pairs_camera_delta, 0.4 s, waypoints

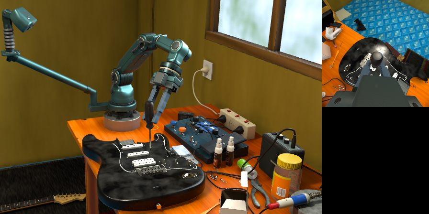R -31 33 1222, -38 91 -16, -80 -23 55, 26. Camera 1359, 3 -94 -34

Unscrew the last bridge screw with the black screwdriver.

position x=+3 y=+1 z=-1 rotation rx=-0.6 ry=-0.3 rz=-0.3 grip=-26
